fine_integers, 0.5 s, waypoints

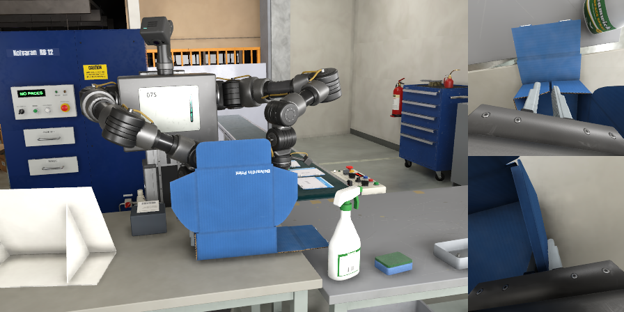R 437 22 62, 25 -3 -97, -13 -99 0, 9. L 458 305 171, 0 0 -100, 90 -44 0, 24. Base. Camera 1646 -158 626, -94 25 -23, 26 97 -3
43697,2235,6223,30967,-1992,3892,938,45781,30482,17133,26656,16601,-38,2369,0,0,0

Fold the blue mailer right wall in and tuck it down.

43522,-8163,5955,31004,-1418,4117,786,45917,31417,11970,30313,8280,-94,0,4,0,0
